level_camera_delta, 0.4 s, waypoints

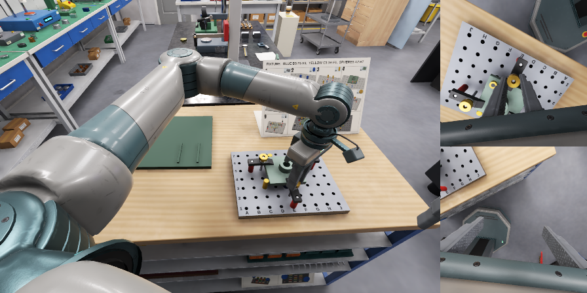R 428 352 126, 0 100 0, 86 0 -51, 128. L 214 480 334, 0 100 0, -78 0 -62, 27. Base. Head 31 45. Camera 575, 0 71 71, 100 0 0

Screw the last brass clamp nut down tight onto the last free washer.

R500500500500500500500 L499500499500604500474 B500500500
